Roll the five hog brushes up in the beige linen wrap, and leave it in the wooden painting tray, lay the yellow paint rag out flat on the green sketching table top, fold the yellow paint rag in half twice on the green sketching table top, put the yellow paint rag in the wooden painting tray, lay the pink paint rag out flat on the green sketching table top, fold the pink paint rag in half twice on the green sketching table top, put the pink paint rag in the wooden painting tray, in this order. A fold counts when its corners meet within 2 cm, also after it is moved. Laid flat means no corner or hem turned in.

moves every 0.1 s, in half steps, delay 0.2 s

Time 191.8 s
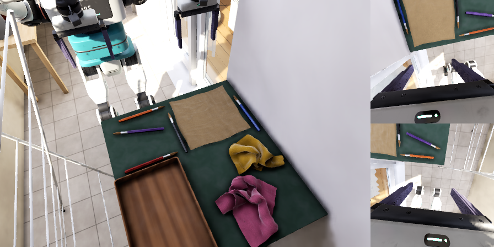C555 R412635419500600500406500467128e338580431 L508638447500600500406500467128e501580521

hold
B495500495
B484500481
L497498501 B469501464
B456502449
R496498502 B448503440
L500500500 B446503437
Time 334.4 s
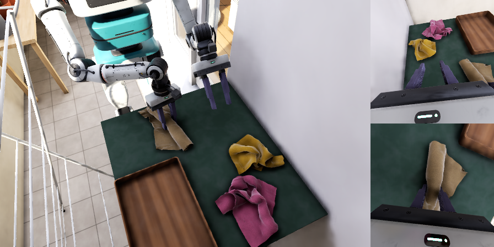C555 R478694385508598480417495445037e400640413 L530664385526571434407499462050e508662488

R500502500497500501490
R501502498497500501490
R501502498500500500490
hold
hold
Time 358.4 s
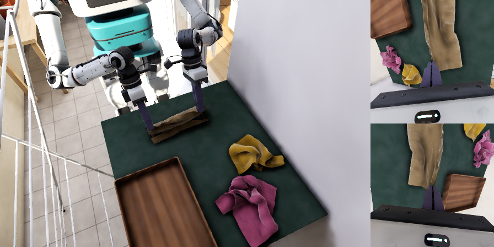C555 R462672369523590462534456417002e381644408 L510671388517590460465543583002e525645476

R486486531485502498500 L497486536488500493500
R486486527484502500500 L498486531488498493500
R488490523484504500500 L498488527486498492500
R493492516487504499500 L501490522489498491500
R496496507 L502496513
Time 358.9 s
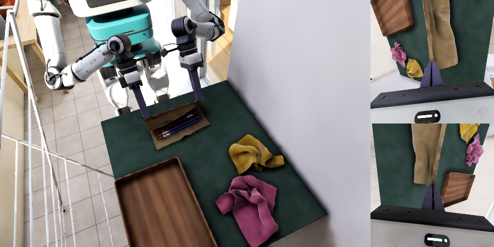C555 R459668377524583450532444423002e376647410 L509667397522584450468555577002e528649487

hold
R498502499500500500500
R498500499
L503500499500500500500
hold
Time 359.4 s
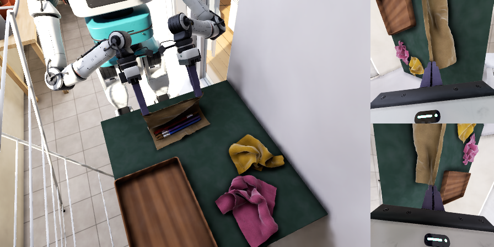C555 R458666380524579443530438427002e376648411 L509665400526579445470561573002e529649490

hold
R494504510 L496502514502500501500
R488506523498500499500 L490506529502502504500
R485506533497498498500 L486508538
R486506536498498496500 L485508540502502504500
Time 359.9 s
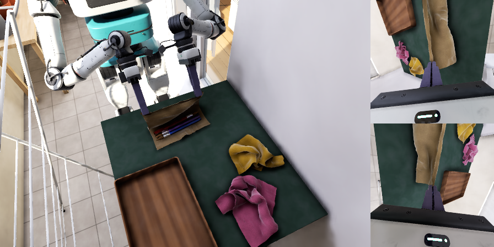C555 R458667381524579443530438427002e375649411 L508665401525579445470561573002e530649491

R485508537 L485510540502502504500
R484510539498498499500 L485510537502502504500
R483518541503498499500 L486510536502502504500
R482526543509498501500 L486512531504502505500
R482536545512500503500 L485516529504502505500
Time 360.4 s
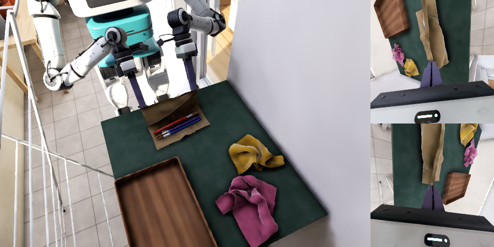C555 R454669391528577442529436429002e371653415 L504668412521581445469559575002e531651499

R482542545511500504500 L486516527505500503500
R483542541510498503500 L487516522505500503500
R483542536511498502500 L487516518502502504500
R483540532514498504500 L489516514502502504500
R485538529516498505500 L491516511504502505500
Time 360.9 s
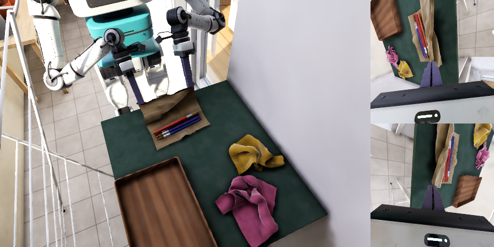C555 R449677402527581449531442425002e366657421 L501671419518583447468555577002e531652505

R488538523516500505500 L492516509504502505500
R489536522518500506500 L493514508502502504500
R490530520518500506500 L492512505502502504500
R491524515515500506500 L492510505503500502500
R494514510 L496506502502500501500
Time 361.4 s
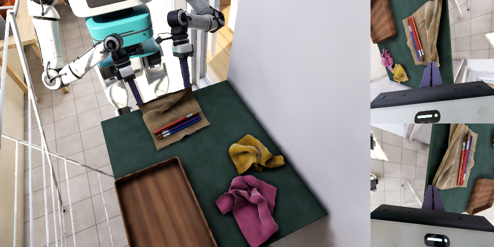C555 R446689411525589462534455417002e362660425 L497676423512586450467551579002e531652509

R498504503
R500500500500500500500
hold
hold
R498500499500500500510
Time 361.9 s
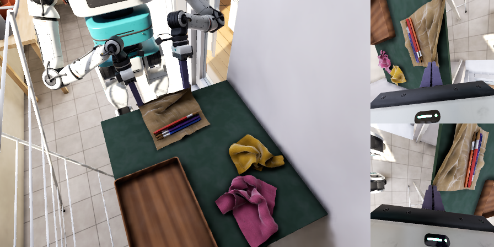C555 R445692413523592468535462414002e361661426 L496677423511586451467550580002e531653509

R498500499500500500509
hold
hold
R500500500502500501509
hold
R502500501
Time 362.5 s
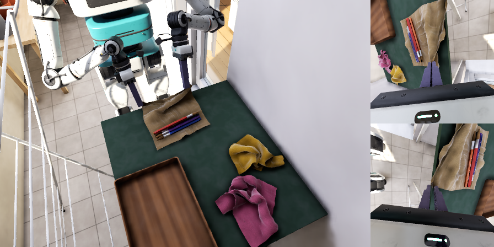C555 R444692413523592468535462414012e361661426 L497677423511586451467550580002e531653509

hold
R500498500498500499504
R500486500494500499500
R501470498489500496504
R502458497487500495500
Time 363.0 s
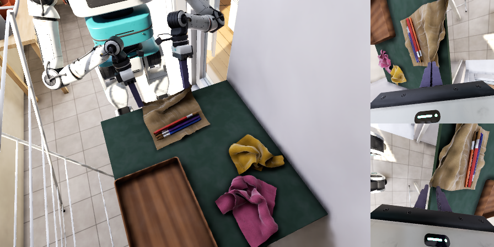C555 R444692413523592469535462414026e361661426 L496677423511586451467550580002e531653509

R502454497489500496507
R511460493495498497500
R523468485498496499506
R539474474502494501500
R554474464503494499506
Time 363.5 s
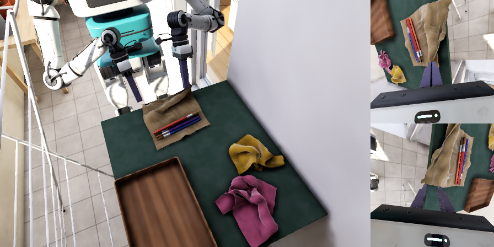C555 R445682412526588461534453418037e364659424 L496677423511586451467550580002e531653509

R565476457503494499500
R569480455501494498506
R569486455501494498500
R562492458503494499503
R556502461510496506500
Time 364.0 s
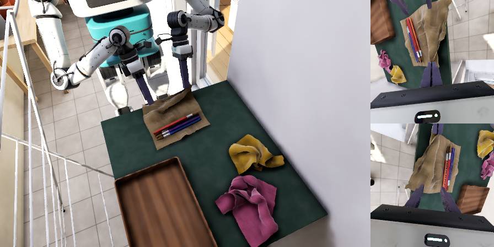C555 R460675402528589464538455419055e377654417 L496677423511586451467550580002e531653509

R553512466520498514500
R551520470523498516500
R548524470524498514504
R545528471524498514500
R543528474523498516500
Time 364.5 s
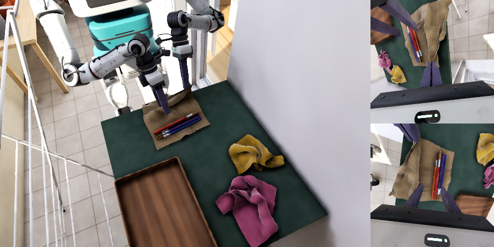C555 R476677392521595477545470416058e394645414 L496677423511586451467550580002e531653509

R537524478523498516500
R529520482521498515500
R515512490514498508500
R505504496503500502503
R499502497
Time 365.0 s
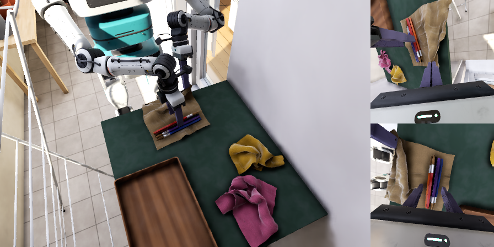C555 R486683386506600500549497413062e414628414 L496677423511586451467550580002e531653509

hold
hold
hold
hold
hold
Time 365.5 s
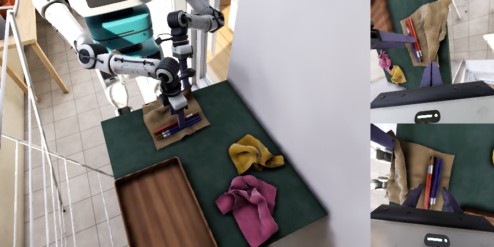C555 R487684385505600502549499413065e416626415 L496677423511586451467550580002e531653509

R500510500
R500520500
R500526500e496500495
R500528500
R501528498
R502528501
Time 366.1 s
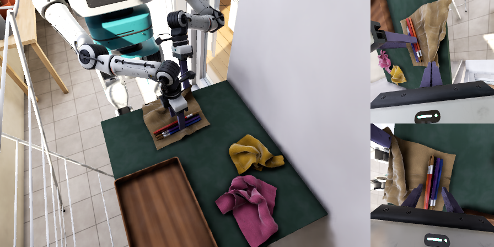C555 R487688385505600502549499413065e415626414 L496677423511586451467550580002e531653509

R500522500
R500514500
R500508500
hold
R500500500500500500497
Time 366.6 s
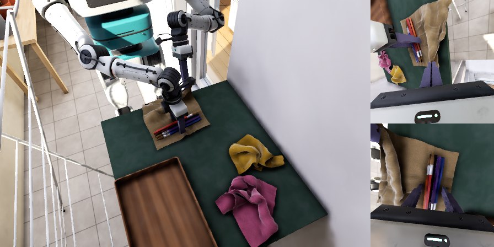C555 R487694385505600502549499413065e416627415 L496677423511586451467550580002e531653509

hold
hold
R500500500500500500497
hold
R500500500500500500497
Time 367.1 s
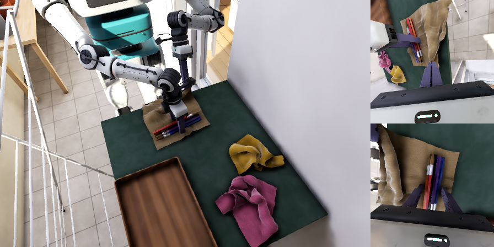C555 R487694385505600502549499413062e416628416 L496677423511586451467550580002e531653509

hold
R500500500500500500497
hold
R500500500500500500497
hold
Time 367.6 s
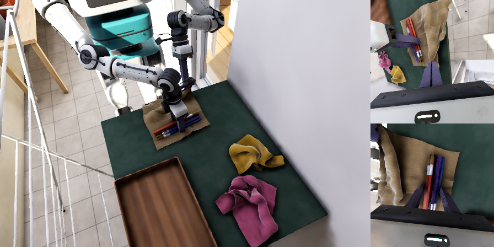C555 R487694385505600502549499413053e416628416 L496677423511586451467550580002e531653509

R500500500500500500497
hold
R500500500500500500497
hold
R500500500500500500497
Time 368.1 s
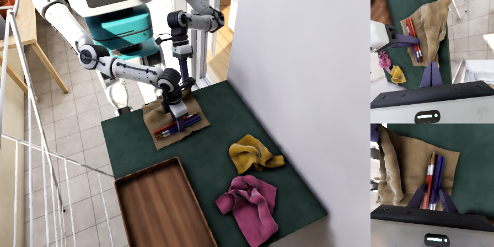C555 R487694385505600502549499413047e416628416 L496677423511586451467550580002e531653509

hold
R500500500500500500497
hold
R500500500500500500497
hold
